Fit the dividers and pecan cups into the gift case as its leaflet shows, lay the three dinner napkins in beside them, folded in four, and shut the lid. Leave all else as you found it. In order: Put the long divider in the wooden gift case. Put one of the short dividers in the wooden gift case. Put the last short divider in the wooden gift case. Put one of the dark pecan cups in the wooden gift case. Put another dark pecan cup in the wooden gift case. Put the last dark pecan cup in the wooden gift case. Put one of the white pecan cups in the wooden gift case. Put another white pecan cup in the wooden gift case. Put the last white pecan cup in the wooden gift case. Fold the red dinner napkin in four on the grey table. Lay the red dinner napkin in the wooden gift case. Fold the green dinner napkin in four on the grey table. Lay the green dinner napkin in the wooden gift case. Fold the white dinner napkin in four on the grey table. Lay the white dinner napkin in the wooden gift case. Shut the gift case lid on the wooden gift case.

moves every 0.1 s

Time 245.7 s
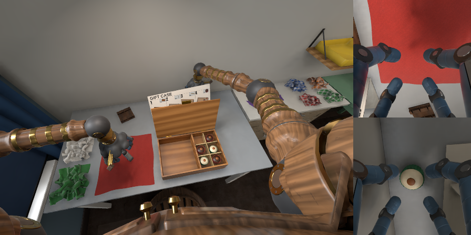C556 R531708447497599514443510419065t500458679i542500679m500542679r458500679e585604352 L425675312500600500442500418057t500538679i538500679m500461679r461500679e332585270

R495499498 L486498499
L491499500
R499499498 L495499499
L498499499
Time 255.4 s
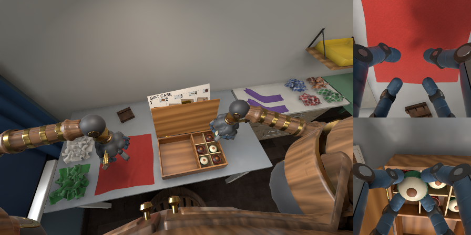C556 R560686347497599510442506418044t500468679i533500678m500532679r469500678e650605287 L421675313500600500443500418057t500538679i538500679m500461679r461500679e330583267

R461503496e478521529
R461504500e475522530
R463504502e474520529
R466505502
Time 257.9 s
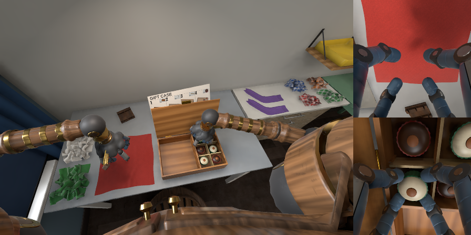C556 R533703348496599510443506418044t500468679i533499678m500532678r469500678e632622304 L421675313500600500443500418057t500538679i538500679m500461679r461500679e330583267

Ri488500495r510500496
hold
hold
Rt500504498i494500498m500494498r505500498
Rt500501500i500501500m500500501r501500500
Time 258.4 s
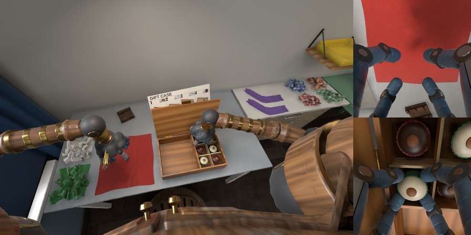C556 R533703348496599510443506418045t500467679i533499678m500532678r468499679e632622304 L421675313500600500443500418057t500538679i538500679m500461679r461500679e330583267

R500499498t500499500i501500500m500501500r499500500
R499498498t500499500i501500500m500502500r498500500
Rt500498499i502500499m500503499r498500499
R500498499t500498500i502500500m499504500r497500500
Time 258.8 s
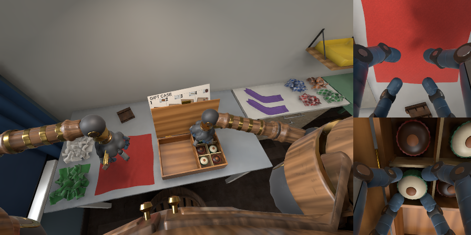C556 R533702347496599510443506418048t500465679i535499678m501533678r466499678e632622304 L421675313500600500443500418057t500538679i538500679m500461679r461500679e330583267

Rt500497500i503500500m499506501r497500500
R500499499i501500500m499506501
hold
Rm499505501r499500500
Rm499506501
R500497499
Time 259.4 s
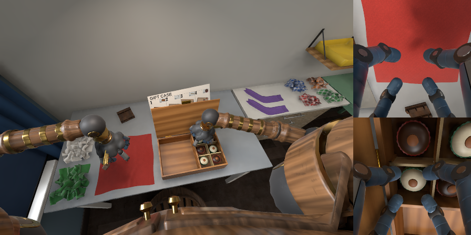C556 R533702347496599510443506418054t500462679i537499678m501536677r464499679e632622304 L421675313500600500443500418057t500538679i538500679m500461679r461500679e330583267

R500493499e499501501
R500489499e500500501
R500487499m499500501r499500500
R500488499m500498500
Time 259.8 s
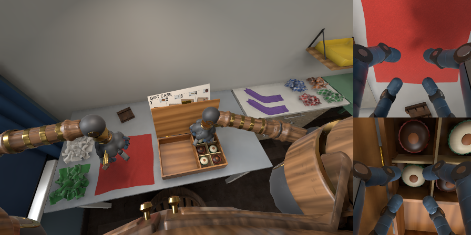C556 R533698347496599510443506418059t500462679i537499678m500541679r463499679e633621304 L421675313500600500443500418057t500538679i538500679m500461679r461500679e330583267

R500491499i501501500
hold
Rm500499500r499501500
hold
hold
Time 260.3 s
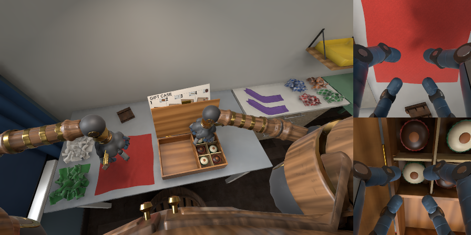C556 R533696347496599510443506418057t500462679i538500678m500538679r462500679e633620305 L421675313500600500443500418057t500538679i538500679m500461679r461500679e330583267

R501497498t500506499i496500500m500496500r505500500
R501494497r505500500
R501490494t500505500m500495500r505500500
R502487491t500503500i496500500m500495500r505500500
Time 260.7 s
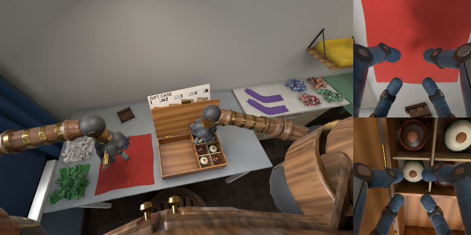C556 R533693346496599510443506418047t500468679i534500678m500534679r466500679e634619305 L421675313500600500443500418057t500538679i538500679m500461679r461500679e330583267

R502482488i496500500m500495500
R502477486i501500500m500499500r501500500
R502474485498500499500t500504499i496500498m500496498r505500498
R501472484497500499500t500501500i499500500m500499500r501500500e500495506
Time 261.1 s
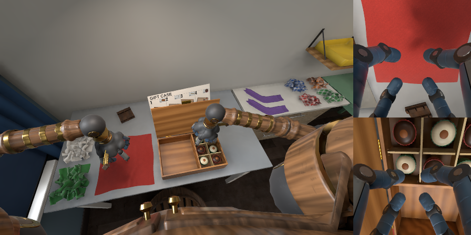C556 R534685341497599510443506418041t500470678i532500678m500531679r470500679e636616305 L421675313500600500443500418057t500538679i538500679m500461679r461500679e330583267

R500473485496499498500i498500499m500497499r503500499e498497508
R500476486495500498500t500503498i494500498m500493497r506500497e495495512
R499480489495500498500t500499501i499500501m500501501r499500501e495493514
R499484492495500499500i501500502m500503502e497486517
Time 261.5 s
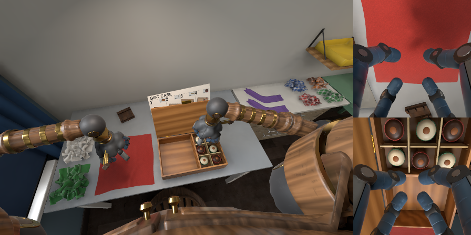C556 R534673335499600504443502418034t500473678i527500677m500526677r474500677e635614308 L421675313500600500443500418057t500538679i538500679m500461679r461500679e330583267

R499489494497500499500e500482517
R499494496e500484513
R500497497499500500500
hold
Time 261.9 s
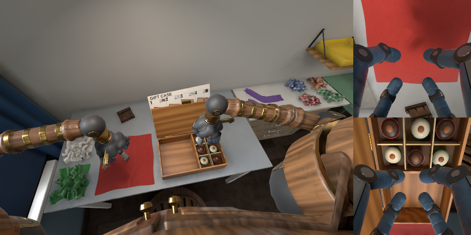C556 R534670333500600501443501418040t500470679i530500679m500530679r471500679e635608313 L421675313500600500443500418057t500538679i538500679m500461679r461500679e330583267

hold
hold
L500500499
R500500499e499496501 Le501498502
Re499493499 Le502496502
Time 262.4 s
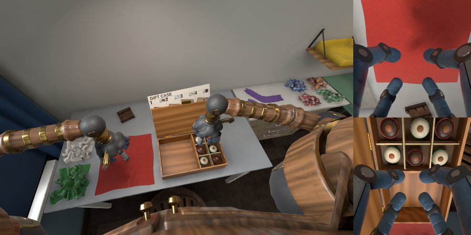C556 R533670333500600500443500418040t500470679i530500679m500530679r471500679e635608313 L421676313500600500443500418057t500538679i538500679m500461679r461500679e330583267

R501500499e499492497 Le502495501
Re499491497 Le502494501
Re498490497 L500500499e503494501
Re498490496 Le503494500
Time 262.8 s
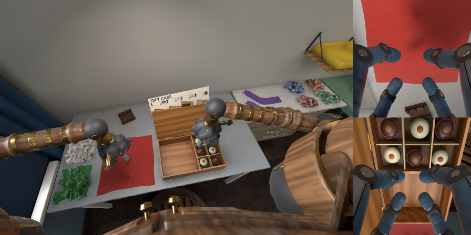C556 R534677333500600500443500418040t500470679i530500679m500530679r471500679e635610312 L421682313500600500443500418057t500538679i538500679m500461679r461500679e331587267

R500500499e498489496 Le503493500
Re498488496 Le503492500
Re498487496 Le503492500
Re498487497 Le504492500
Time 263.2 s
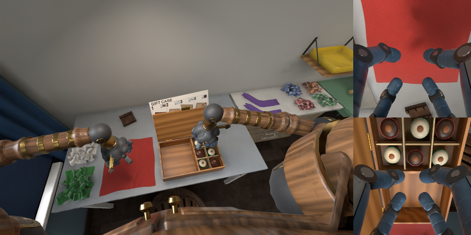C556 R534685333500600500443500418040t500470679i530500679m500530679r471500679e635613309 L421691313500600500443500418057t500538679i538500679m500461679r461500679e332592267

Re498488497 Le504492500
R500499499e497488497 Le504491500
Re498490498 Le503493500
Re498493499 Le502495501
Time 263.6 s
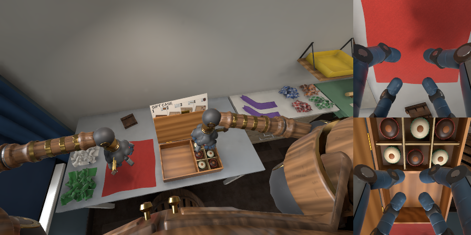C556 R533693333500600500443500418040t500470679i530500679m500530679r471500679e634615308 L421699313500600500442500418057t500538679i538500679m500461679r461500679e334596266

R501498499 L500498499
Re499498500 Le501498501
hold
hold
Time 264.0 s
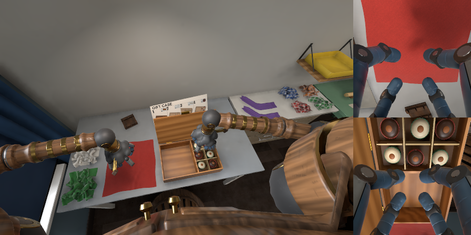C556 R534694333500600500443500418040t500470679i530500679m500530679r471500679e634616307 L421700313500600500442500418057t500538679i538500679m500461679r461500679e334597266

hold
R498500497r499500500 L500500498500501500500t500499500i498500500m500502500r502500500
R495500496t500495500i505500500m500505500r494500500 L498500497500502500500t500498499i497500499m500503499r503500499
R490500494 L496501495500504500500t500495498i492500497m500507497r507500497
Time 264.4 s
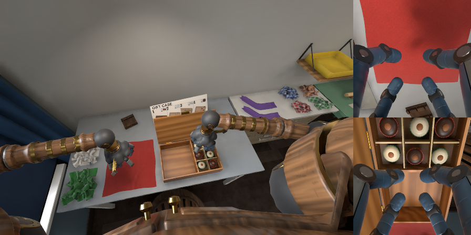C556 R532695332500600500443500418045t500467679i532500679m500532679r468500679e634616308 L420700312500600500441500420053t500537678i536500679m500464678r463500679e333596266

R486501492 L495502493500507500500t500499500i498500500m500501500r501500500
R480502489 L493504491500510500500t500498500i496500499m500503499r504500499
R476503487 L491505489500512500500t500496499i493500498m500507498r507500498
R473503485 L489505488500513500500t500501500i500500501m500499500r499500500
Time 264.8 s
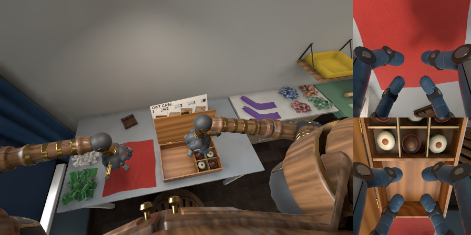C556 R523696327500600500443500418049t500465679i535500679m500534679r465500679e627621312 L417702309500600500428500430044t500533677i529500677m500469677r470500677e332593265

R471504484 L488505488500514500500t500499500i498500500m500502500r502500500
R470504484e469520510 L489506487500515500500t500502501i505500501m500496502r496500502
R470504484e469521508 L489506487500515500500i504500501
R470504484500500500500e469519508 L489506487500515500500t500501501
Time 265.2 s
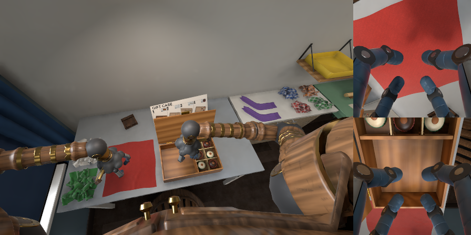C556 R509698321500600500443500418050t500465679i535500679m500534679r465500679e615630317 L412706303500600500414500449049t500535678i533500678m500466678r466500678e330587263

R471504484e469518508 L489505487500515500500
R471503484e469518506 L489505487500515500500
R470503484 L489506487500514500500
R471504484 L489506487500514500500e497493493
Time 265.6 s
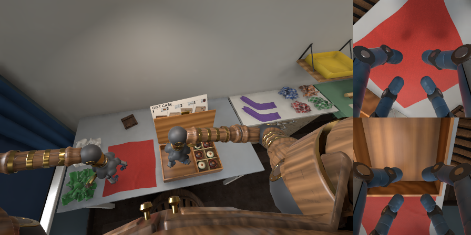C556 R496700314500600500443500418050t500465679i535500679m500534679r465500679e600638320 L406709298500600500405500470050t500535679i534500679m500466678r466500679e328580262

R471504484 L489505488500515500500e496500484
R471504483 L489505487500515500500e496504479
R471504483 L489506487500515500500e496505478
R472505483e468504512 L490506487500514500500e497505480
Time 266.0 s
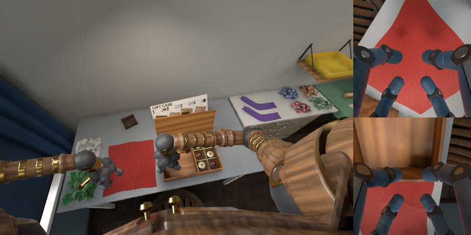C556 R482702307501600500443500418050t500465679i535500679m500534679r465500679e586646320 L401711293500600500400500493050t500535679i534500679m500466678r466501679e326581253

R473507484e468498516 L490506488500514500500e497504480
R474509484 L489506488500515501500e498504480
R475511483 L489505487500515501500e498503479
R475512482 L490505487500514500500e498502479
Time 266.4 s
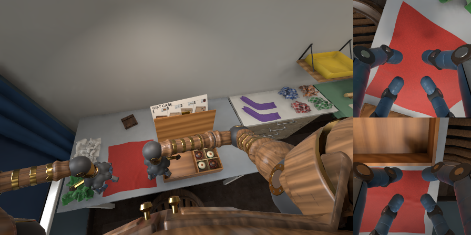C556 R470707300501600500443500418050t500465679i535500679m500534679r465500679e572648323 L396714287500600500401500516050t500535679i534500679m500466678r466500679e325583243

R475513482 L490506487500514500500e498500482
R475513482 L490506487500515500500e499499486
R476513483 L490505488500515500500e500502481
R479515485 L490505488500515500500e501507472
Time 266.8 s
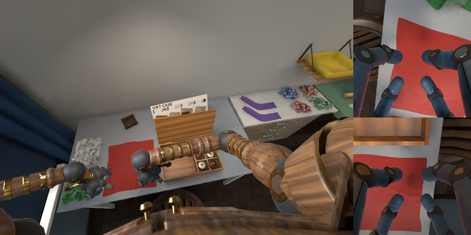C556 R459713293501600500443500418050t500465679i535500679m500534679r465500679e560653319 L391717282500600500408500539050t500535679i534500679m500466678r466500679e325583235

R483519487 L490507488500514500500e502510468
R489524491500500501500 L491510488500514501500e505516469
R495527495 L492513490500513501500e507519470
R499528498 L496520494500507500500e510526473
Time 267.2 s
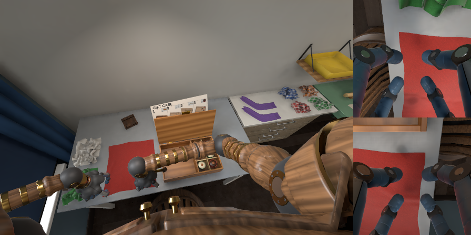C556 R454725290501600500443500418050t500465679i535500679m500534679r465500679e555656315 L387723278500600500417500556050t500535679i534500679m500466678r466500679e327590221

R501527499 L498526497e513533476
R501522499 L500525498e513531481
R501516500 L501520499501500501500e511524486
R501511500 L501513499e508516491
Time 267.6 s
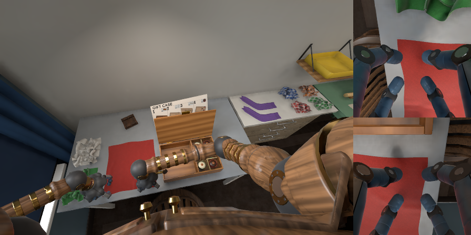C556 R454734290500600500443500418050t500465679i535500679m500534679r465500679e555657313 L386733278500600500418500557050t500535679i534500679m500466678r466500679e332602212

R501507499 L501508499e505510495
Le503505498
L501500500500500500500
hold
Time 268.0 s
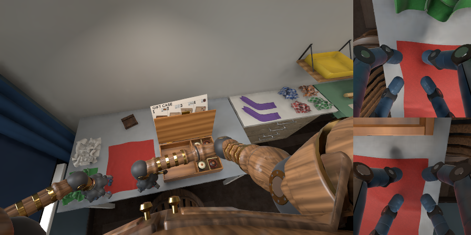C556 R454735290500600500443500418050t500465679i535500679m500534679r465500679e555657313 L386735278500600500418500557050t500535679i534500679m500466678r466501679e334605211

hold
L501499499
hold
R502500499
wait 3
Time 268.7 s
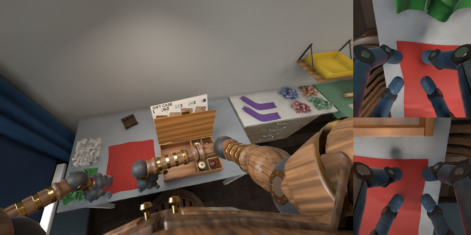C556 R454735290500600500443500418050t500465679i535500679m500534679r465500679e555657313 L386735278500600500418500557050t500535679i534500679m500466678r466500679e334605211

Le504505493
Le510513482
Le515519475
Le518521474
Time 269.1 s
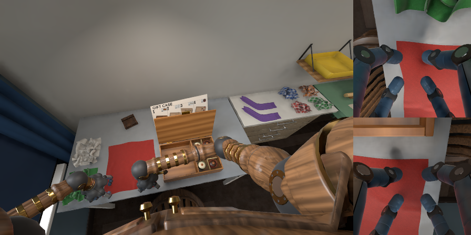C556 R454735290500600500443500418050t500465679i535500679m500534679r465500679e555657313 L386735278500600500418500557050t500535679i534500679m500466678r466500679e338610204

Le520521475
Le521521477
Le518518482
hold
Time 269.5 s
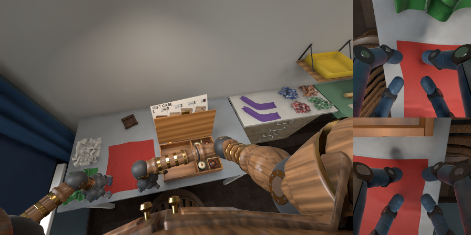C556 R454735290500600500443500418050t500465679i535500679m500534679r465500679e555657313 L386735278500600500418500557050t500535679i534500679m500466678r466500679e346618194

hold
hold
R501500500 L501501499
R501501500 L501502499e495496507
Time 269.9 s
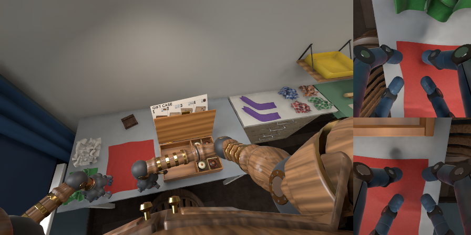C556 R454735290500600500443500418050t500465679i535500679m500534679r465500679e555657313 L386735278500600500418500557050t500535679i534500679m500466678r466500679e346619193

R502504499 L501503500e491493511
R502506499 L500505500e492494511
R501507500 L500506500e493496511
R501508500 L500507500e493496512
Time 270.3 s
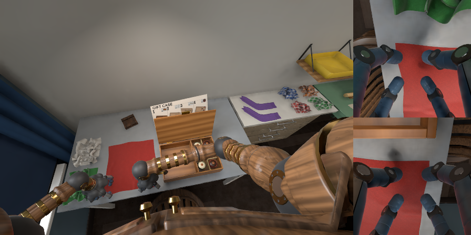C556 R454738290500600500443500418050t500465679i535500679m500534679r465500679e555657312 L386738278500600500418500557050t500535679i534500679m500466678r466501679e343617198

R501508499 L500508499e493496512
R501508499 L500508499e494496512
R502508499 L500508500e494496512
R502508500 L500507500e494496512
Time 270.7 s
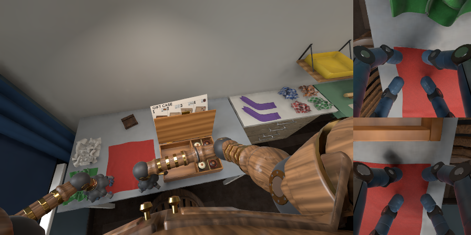C556 R454742290500600500443500418050t500465679i535500679m500534679r465500679e555658312 L385742278500600500418500557050t500535679i534500679m500466678r466500679e341615203

R501508500 L500507500e494497512
R501506499 L501506499e495497511
R501504499 L501504499
R501502499
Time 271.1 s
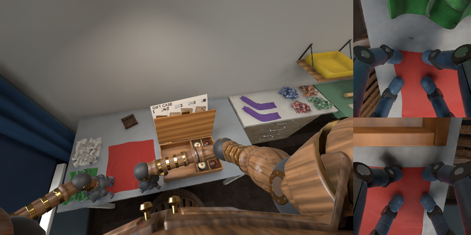C556 R454745290500600500443500418049t500466679i535500679m500534679r465500679e555658311 L385745278500600500418500557050t500535679i534500679m500466678r466501679e339614207

L501500499
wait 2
Rm500501500 L501499500
Rt500499500
hold
R501501499
R501502499 L501501499
R501503499 L501502499
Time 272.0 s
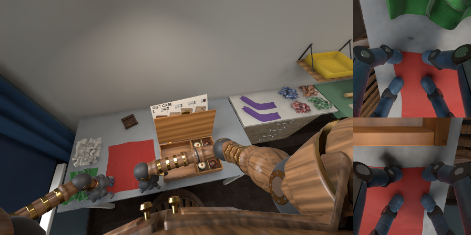C556 R454745290500600500443500418049t500465679i535500679m500534678r465500679e555658311 L385745278500600500418500557049t500535679i534500679m500466678r466500679e339614207

R502504499 L501502500
Le502503499
L501502499i501500500
R501504499m500501501r500499500
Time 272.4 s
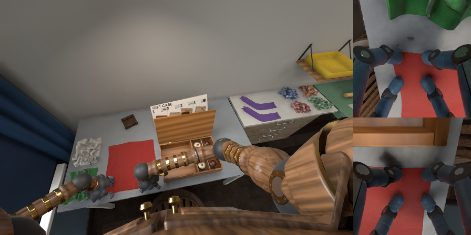C556 R454745291500600500443500418049t500465679i534500679m500534678r465500679e555658311 L385745279500600500418500557049t500534679i534500678m500466678r466500679e339615207

hold
Li502501501r499499501
Rt500504500i495500500m500496500r504500500 L502502499t500496500i497500500m500504500r504500500
R500504499
R499504499t500504500i495500500m500496500r504500500 L503502500t500496500i496500500m500504500r504500500
